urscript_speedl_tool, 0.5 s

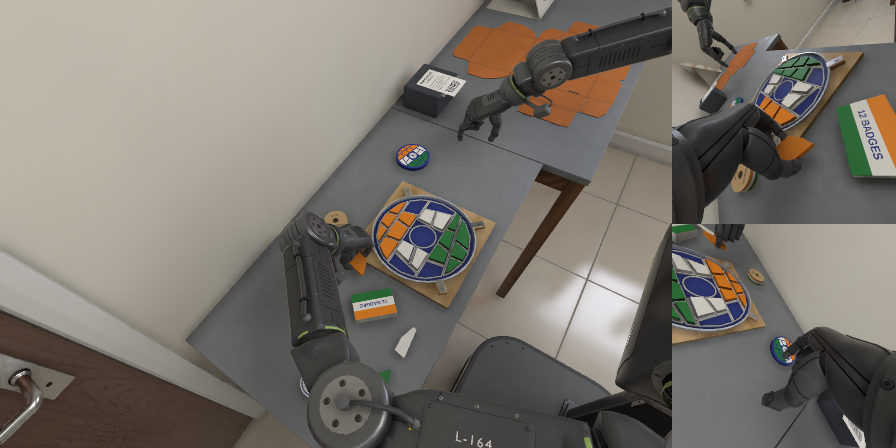R 264 642 646, 0 100 0, -99 0 12, 37, tips 12 5 105, 13 73 105, 5 37 62, -8 34 55, -18 33 50. L -21 708 375, -1 100 -1, -79 -1 -61, 18, tips 12 -18 104, 12 -61 105, 5 -36 60, -8 -34 54, -18 -33 48. Base. Camera 757, -8 83 55, 100 9 0

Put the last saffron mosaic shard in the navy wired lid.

speedl(in_tool([0.000, 0.000, 0.000, 0.00, 0.00, 0.00]), a=5) # right
rq_move(138) # right
set_thumb([0.000, 0.000, 0.000]) # right
set_index([0.000, 0.000, 0.000]) # right
set_middle([0.000, 0.000, 0.000]) # right
set_ring([0.000, 0.000, 0.000]) # right
set_little([0.000, 0.000, 0.000]) # right
speedl(in_tool([-0.006, -0.184, -0.020, -0.01, 0.02, -1.58]), a=5) # left
rq_move(244) # left
set_thumb([0.000, 0.000, 0.000]) # left
set_index([0.000, 0.000, 0.000]) # left
set_middle([0.000, 0.000, 0.000]) # left
set_ring([0.000, 0.000, 0.000]) # left
set_little([0.000, 0.000, 0.000]) # left
set_base([0.000, 0.000, 0.000])
